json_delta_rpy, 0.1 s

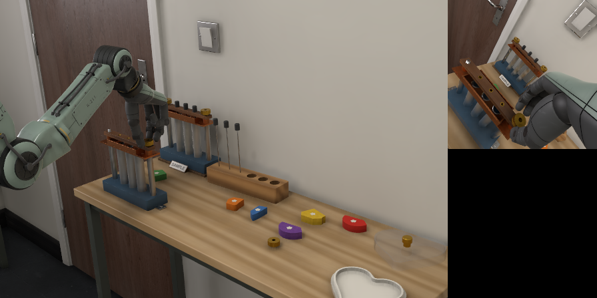R 620 234 195, 0 0 -100, 90 43 0, 32, tips 19 30 149, 31 82 150, 8 82 150, -14 48 79. Base. Camera -97 -1155 749, 53 77 -36, 81 -58 -5

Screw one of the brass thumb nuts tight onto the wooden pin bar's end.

{"arm": {"position": {"x": 0.5, "y": 0.2, "z": -0.2}, "rotation": {"roll": -0.2, "pitch": -0.1, "yaw": 7.8}}}
